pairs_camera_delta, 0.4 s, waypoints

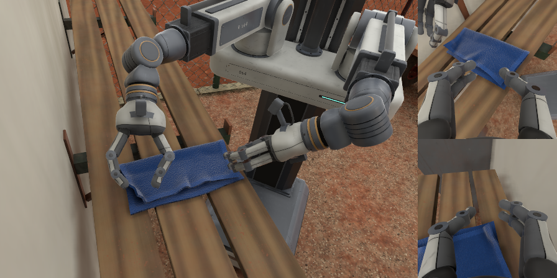R -126 75 540, 3 98 -21, -96 -3 -26, 39, tips 0 -29 145, 12 28 146, -12 28 146. L 61 33 612, -78 26 57, 49 -33 81, 40, tips 0 29 146, 12 -28 147, -12 -28 147. Camera 1441, 9 -74 -67

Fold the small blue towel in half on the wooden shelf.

R: position x=-5 y=-76 z=+2 rotation rx=-0.3 ry=+0.2 rz=-0.3 grip=+1 thumb thumb_x=+0 thumb_y=-1 thumb_z=+0 index index_x=+0 index_y=+0 index_z=+0 middle middle_x=+0 middle_y=+1 middle_z=+0 | L: position x=+38 y=-36 z=-36 rotation rx=+0.0 ry=+0.0 rz=+0.0 grip=+1 thumb thumb_x=+0 thumb_y=+0 thumb_z=+0 index index_x=+0 index_y=-1 index_z=+0 middle middle_x=+0 middle_y=+0 middle_z=+0
